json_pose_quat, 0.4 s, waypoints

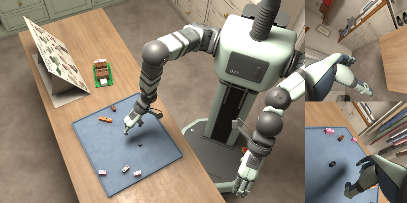R 397 -372 69, 0 1 -100, 86 -51 -1, 38, tips 13 6 96, 12 76 101, 6 37 62, -8 34 55. L 571 92 390, 0 0 -100, -100 0 0, 81, tips 13 10 103, 18 -89 104, 3 -89 105, -11 -90 102. Base. Camera 996 -12 1280, -53 -23 -82, -41 91 0
{"right": {"position": [0.397, -0.372, 0.069], "rotation": [0.004, -0.870, -0.493, 0.000], "gripper": 0.038, "thumb": [0.013, 0.006, 0.096], "index": [0.012, 0.076, 0.101], "middle": [0.006, 0.037, 0.062], "ring": [-0.008, 0.034, 0.055]}, "left": {"position": [0.571, 0.092, 0.390], "rotation": [0.001, 0.707, -0.707, -0.001], "gripper": 0.081, "thumb": [0.013, 0.010, 0.103], "index": [0.018, -0.089, 0.104], "middle": [0.003, -0.089, 0.105], "ring": [-0.011, -0.090, 0.102]}, "base": [0.000, 0.000, 0.000]}

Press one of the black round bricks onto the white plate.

{"right": {"position": [0.427, -0.326, 0.054], "rotation": [0.000, -0.848, -0.529, 0.002], "gripper": 0.016, "thumb": [0.014, 0.021, 0.090], "index": [0.014, 0.060, 0.092], "middle": [0.005, 0.037, 0.062]}, "base": [0.000, 0.000, -0.001]}
